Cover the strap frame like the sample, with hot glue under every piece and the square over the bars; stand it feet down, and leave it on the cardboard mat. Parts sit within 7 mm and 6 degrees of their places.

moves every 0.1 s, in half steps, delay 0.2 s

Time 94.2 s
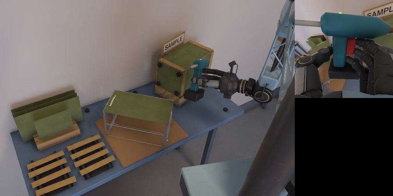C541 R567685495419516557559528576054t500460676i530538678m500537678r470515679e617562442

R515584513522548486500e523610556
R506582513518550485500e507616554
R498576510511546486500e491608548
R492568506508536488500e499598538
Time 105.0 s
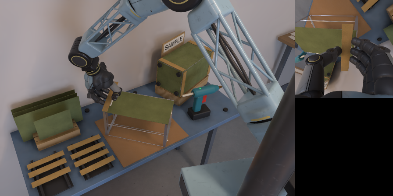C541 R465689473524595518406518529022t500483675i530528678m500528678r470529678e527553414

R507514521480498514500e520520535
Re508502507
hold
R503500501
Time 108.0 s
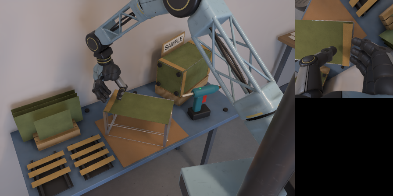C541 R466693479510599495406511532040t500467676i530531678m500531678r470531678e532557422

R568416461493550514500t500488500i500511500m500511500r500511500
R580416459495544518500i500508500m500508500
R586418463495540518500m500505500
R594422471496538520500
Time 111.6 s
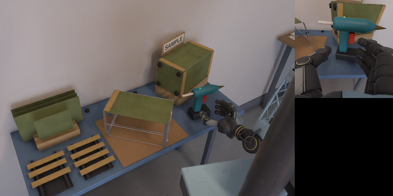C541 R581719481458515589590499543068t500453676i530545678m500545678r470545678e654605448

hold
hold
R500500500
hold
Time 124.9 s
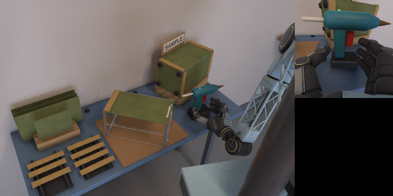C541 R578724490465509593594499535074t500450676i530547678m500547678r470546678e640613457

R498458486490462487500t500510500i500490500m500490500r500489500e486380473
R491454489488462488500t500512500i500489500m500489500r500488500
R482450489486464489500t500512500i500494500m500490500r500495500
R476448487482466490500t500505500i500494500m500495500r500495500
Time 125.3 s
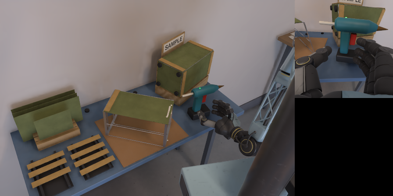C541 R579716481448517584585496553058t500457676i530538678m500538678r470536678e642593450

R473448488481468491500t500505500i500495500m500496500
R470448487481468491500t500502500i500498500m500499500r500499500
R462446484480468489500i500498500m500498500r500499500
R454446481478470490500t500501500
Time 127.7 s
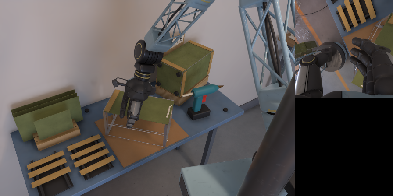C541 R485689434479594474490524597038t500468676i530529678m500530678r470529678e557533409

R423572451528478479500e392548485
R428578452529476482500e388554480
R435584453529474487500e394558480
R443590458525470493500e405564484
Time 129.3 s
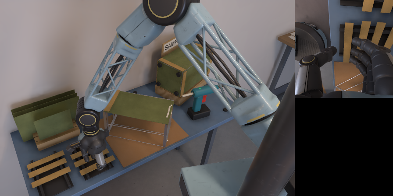C541 R453728414500600500447500585038t500468676i530529678m500530678r470529678e517562414

hold
R496524502500498500500
R491546504
R494546505
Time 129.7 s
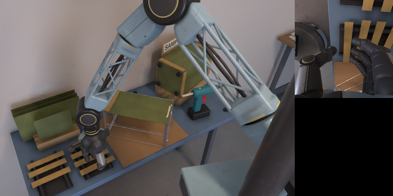C541 R453728414499600500447500585038t500468676i530529678m500530678r470529678e516563415

R499530503502500499500t500501500i500499500m500499500r500499500
R502518499
R499516498t500502500i500498500
R500512500t500505500i500495500m500496500r500495500
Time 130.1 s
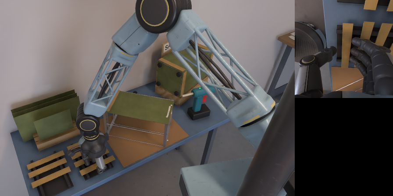C541 R452737415500600500446500584038t500468676i530529678m500529678r470529678e512569415

Rt500505500i500494500m500496500
Rt500505500i500494500m500496500r500495500
R500500500t500505500i500494500m500496500r500495500
Rt500505500i500494500m500496500r500495500
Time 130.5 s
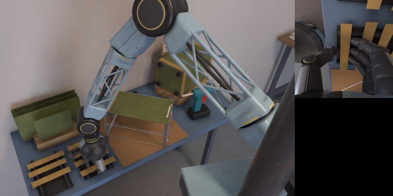C541 R452739415500600501446500584030t500473676i530524678m500526678r470525678e511570415

Rt500502500i500494500m500496500r500495500
Rt500499500i500500499m500496500r500501500
Rm500496500
Rm500495500
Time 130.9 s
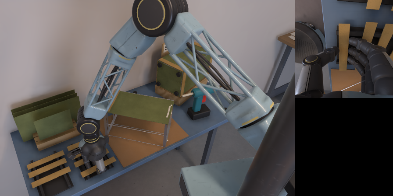C541 R452739415500600501446500584024t500475676i530520679m500522678r470522679e511570415

R500496500t500505499i500496500m500500499r500497500
R500478500t500508498i500495499m500499499r500495499
R503458501502498499500t500510497i500494499m500498499r500494499e523472496
R512442501517490499500m500496499e512446459
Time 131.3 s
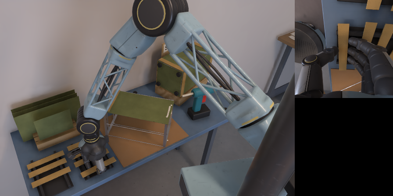C541 R452737415500600501446500584023t500475676i530519678m500521678r470522678e512568415

R519436503535480500500e494428415
R528420505543474498500e501420401
R548404514542470492500e520414403
R569388526536468484500e544412417
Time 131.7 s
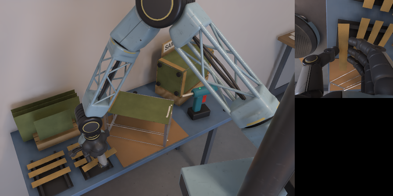C541 R455726416499599517438486577022t500475676i530519678m500520678r470521678e513559406

R581378529529470476500e569412440
R586380536518472472500
R587392542507474471500
R585404543498478470500
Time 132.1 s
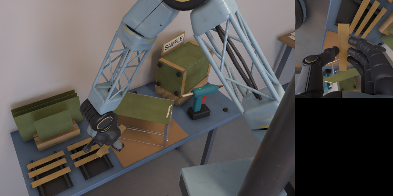C541 R472698423505591541418480554022t500475676i530519678m500520678r470521678e528536388

R582422546489482472500
R579448552482484475500
R577466558478486479500
R576476560477486482500
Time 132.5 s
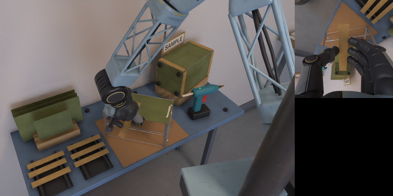C541 R488682431515591539409496542022t500475676i530519678m500520678r470521678e543527387

R572494562476488491500
R569516565477492497500
R567526571477492502500
R565532571476492506500e541516552
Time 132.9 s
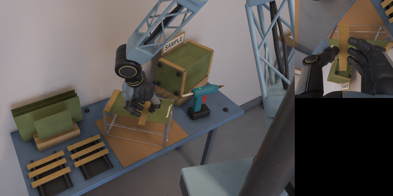C541 R505680446520595522406512531022t500475676i530519678m500520678r470521678e558526396

R567540571479494516500e533516544
R560546565482494523500e535516543
R545540550488496527500e542514540
R533532534493496527500e551512536
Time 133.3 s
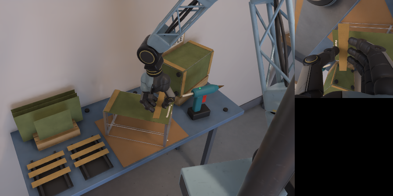C541 R519689460509599507403507525022t500475676i530519678m500520678r470521678e567529407

R525526526495498528500e562512536
R517520519497498523500e555512530
R509510509e531506515
R500500500500500504500e510500502
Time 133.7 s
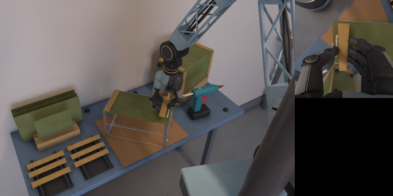C541 R524695467490599503403489523022t500475676i530519678m500520678r470521678e578532415

Re502498499
hold
hold
hold
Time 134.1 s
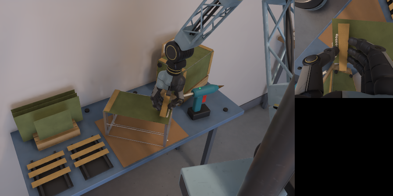C541 R524695467488599503403488523022t500475676i530519678m500520678r470521678e579532415

hold
R499500498
R497500497
hold
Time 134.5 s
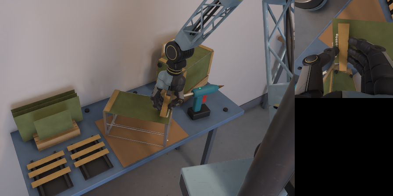C541 R524695467488599503403488523022t500475676i530519678m500520678r470521678e579532415

Ri500494498m500497499r500495498
hold
R502502499
R514514496500504500500
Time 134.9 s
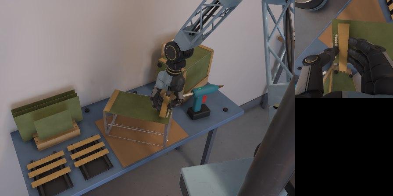C541 R524695467488599503403488523022t500475676i530519678m500520678r470521678e579532415

R527530492500506500500
R521528493500506500500
R507516497t500506498i500495498r500497499
Rt500502500i500498500m500499500r500499500
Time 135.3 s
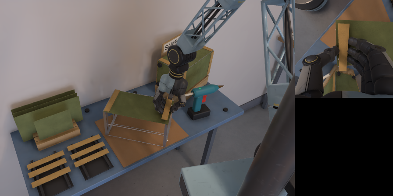C541 R527699466488599503404488526022t500475676i530519678m500520678r470521678e579533416

Rt500499500i500501500m500501500r500501500
hold
Ri500501500m500501500r500501500
R500500500t500499500i500501500m500501500r500501500
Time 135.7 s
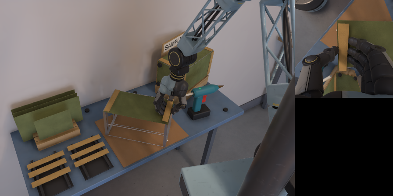C541 R527700465488599503404488526025t500473676i530520678m500521678r470522678e578534417

Rt500497500i500503500m500503500r500503500
Rt500494500i500508500m500506500r500506500
Rm500506500
Rt500498500
hold
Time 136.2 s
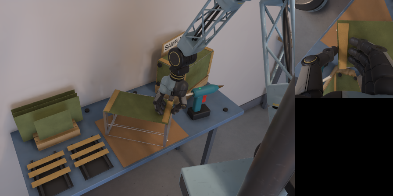C541 R528700465488599503404488526032t500470676i530525678m500525678r470526678e578534417

hold
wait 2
R500478500t500499500i500501500m500501500r500501500
R499458498501496497500t500503500i500498500m500498500r500498500
R494450492505478482500t500506500i500494500m500495500r500494500e489478466
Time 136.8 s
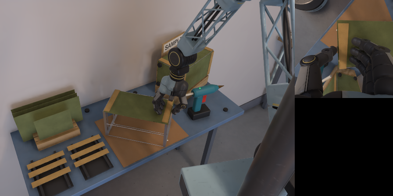C541 R528700465488599503404488526036t500469676i530528678m500528678r470528678e579533416

R484456485509460467500e470482467
R471460476514452458500t500503499i500499500m500499500r500499500e458488471
R462462464518450457500t500508498i500496499m500496499r500497499e456492476
R451470454520448458500t500502500i500499500m500498500r500499500e452502486
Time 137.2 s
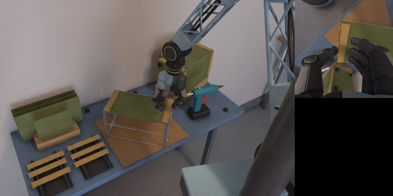C541 R526691464499600506401499511029t500473676i530524678m500525678r470524678e577529411

R440482446522450457500e444514503
R432498441525452458500e433532526
R427514441526452460500t500499500e420552547
R431530450524458465500e409566552
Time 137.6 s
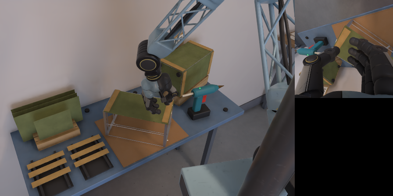C541 R517684455524594524408530476023t500477676i530523678m500522678r470523678e567529408

R440540459522466470500e397568535
R445546466519470474500
R447554469520470476500
R448564473522468475500
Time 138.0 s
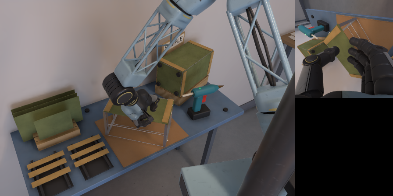C541 R503689445536579549429557459023t500476676i530523678m500522678r470523678e548542416

R450572477523468472500
R453578484523466472500e374606489
R456582491524464470500e381616484
R468576501525458469500
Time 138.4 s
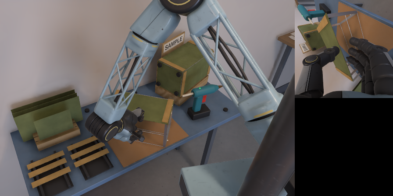C541 R491704439536561571456578456023t500476676i530523678m500522678r470523678e516565415

R478564510525454467500
R491540509518466477500
R498518505508484490500
hold
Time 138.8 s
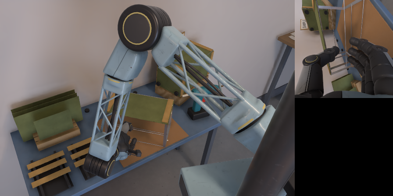C541 R484718440524540589488592462023t500476676i530523678m500522678r470523678e497584409

hold
hold
hold
hold
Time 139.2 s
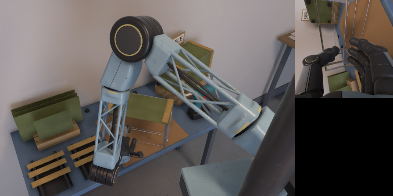C541 R484719440521537590491593464023t500476676i530523678m500522678r470523678e496585409

R503500501
R503500503
hold
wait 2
R506510524
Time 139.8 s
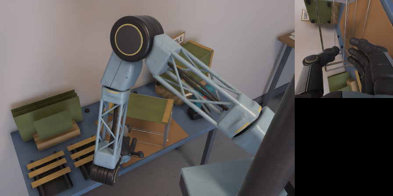C541 R484719441521537590491593464023t500476676i530523678m500522678r470523678e496585409

R513522549t500502500i500498500m500498500r500498500
R518528564t500503499i500498499r500498499e516518536
R516524561t500501500i500498500m500499500r500498500e518518536
R512518547t500501500
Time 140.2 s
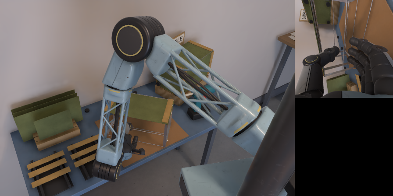C541 R486723448521537590491593464022t500476676i530522678m500522678r470522678e497587411

R509514533t500505498i500497499m500498499r500497499
R506506517t500501500i500499500m500499500r500499500
R502502505t500502500i500499500m500499500r500499500
Rt500506498i500496499m500496499r500497499
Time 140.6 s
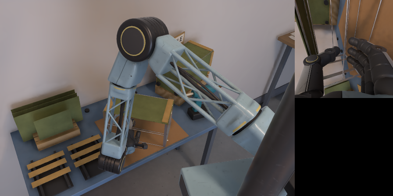C541 R488726457521537590491593464017t500479675i530519678m500520678r470519678e500590417

R500500500499500498500t500500501i500499500m500499500r500499500
Rt500502501i500496500m500496500r500496500
Rt500502502i500497501m500497501
Ri500496500m500496500r500496500
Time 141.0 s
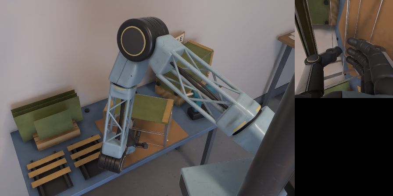C541 R488726457521537590492593463014t500481675i530518678m500518678r470518678e500590418

Rt500505500i500495500m500495500r500496500
Rt500506500i500495500m500495500r500496500
Rt500506499i500495500m500495500r500496500
Rt500506500i500495500m500495500r500496500
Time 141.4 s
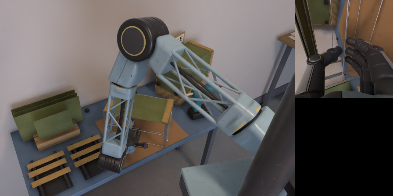C541 R488726457521537590492593463004t500485676i530512678m500513678r470513678e500590418

R501496497498500501500i500496500m500495500r500496500
R500480496495500502500i500497500r500496500
R498460495488500503500t500504499m500497499r500499500
R497446493482500504500t500504498i500498499r500499499
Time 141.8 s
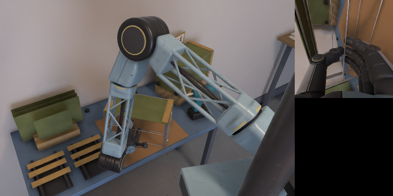C541 R488725457521539590491592462000t500489677i530508679m500510679r470509678e501588417

R495440489478500505500t500505498i500497499m500496498r500498499e562414505
R493440484476500506500
R492444477474500505500
R490452474472500506500
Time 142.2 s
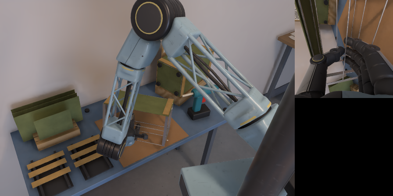C541 R487713454519553583488585449000t500490676i530508678m500510679r470509678e513570418

R492462477472502506500
R497470493468502508500t500503499m500496499
R500478511464500508500t500503498
R509484540462500508500e596462533
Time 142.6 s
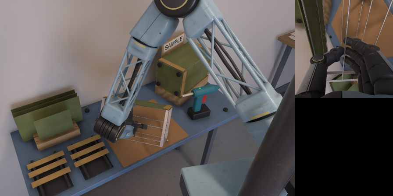C541 R485706450517567572485574434000t500491676i530507678m500510679r470508678e523558417

R514492564463500510500t500508496i500495498m500493497r500497499e601478544
R518502578463500510500t500514494i500493497m500491496r500494498e597494550
R518508579465500509500t500516493i500493497m500489496r500493498e590508554
R516512570471500509500r500495498
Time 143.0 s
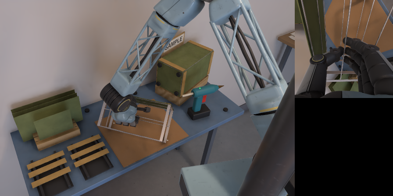C541 R487704461512587548481550415000t500492675i530503677m500510679r470506677e547550425

R516516559478500505500
R511516543485500505500m500487495
R509514533490500502500
R504510518495500502500i500499500
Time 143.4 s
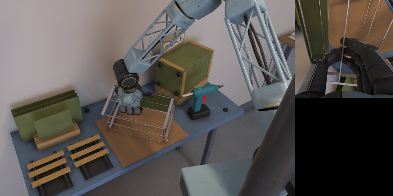C541 R490706472508594533479534409000t500494675i530499675m500511679r470501675e558553433

R501506506t500510495i500501501m500489496r500501501
Rt500504497i500505501m500494497r500505501
Rt500492499i500514502m500503498r500513502
Rt500484500i500518502m500509499r500517502
